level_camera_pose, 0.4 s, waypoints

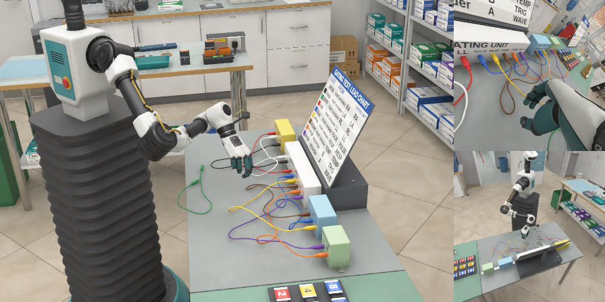R 3 893 1643, -1 100 0, 56 0 -83, 22, tips 14 28 125, 24 65 125, 6 65 125, -10 40 66, -22 39 59. Base. Camera 969, -3 44 90, 100 6 0
R501723661499600500556500417022t500500500i500500500m500500500r500500500l500500500 B500500500

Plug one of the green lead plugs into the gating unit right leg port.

R500723661500600500556500417022m501501500l500500499 B437559536
